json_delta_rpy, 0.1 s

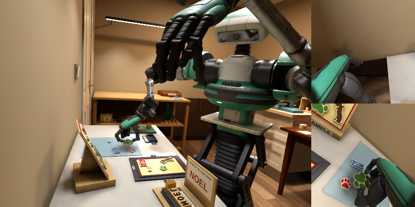R 379 -329 33, -1 -1 -100, 89 -46 0, 26, tips 16 18 107, 16 75 108, 6 44 63, -10 42 57, -22 41 51. L 632 150 379, 0 -1 -100, -100 0 0, 96, tips 15 12 123, 21 -106 124, 4 -106 125, -13 -107 122, -28 -104 102. Base. Camera 897 356 382, -70 -70 -17, -71 70 8

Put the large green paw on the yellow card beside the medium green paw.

{"right": {"position": {"x": 1.1, "y": 14.4, "z": 0.1}, "rotation": {"roll": 0.1, "pitch": -0.2, "yaw": 6.7}, "grip": 0.12}}
